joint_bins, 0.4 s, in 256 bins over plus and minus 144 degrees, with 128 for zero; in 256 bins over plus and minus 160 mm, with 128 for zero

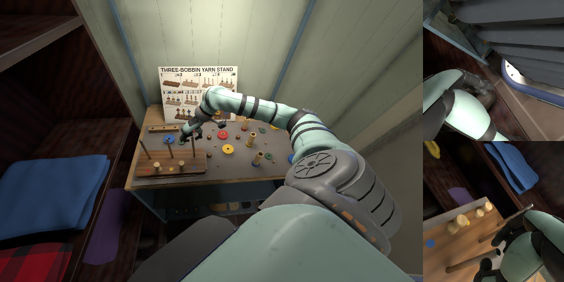R joints 36 62 -32 110 111 -77 -11, 428 -212 974, 0 0 -100, 30 96 0, 12, tips 14 20 91, 15 54 92, 5 37 55. L joints -16 15 -32 43 -36 3 38, 39 246 467, -25 13 -96, -85 44 28, 81, tips 13 10 103, 18 -89 104, 3 -90 105. Torso joints 310. Base. Head -36 48. Camera 86 -47 1434, 50 -39 -77, -58 -81 4

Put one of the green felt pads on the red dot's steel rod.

131 129 128 126 129 128 133 91 127 125 128 128 134 128 128 128 131 128 128 128 128 128 128 128 255 128 128 128 128 128 128 128 128 128 128 128 128 128 128 128
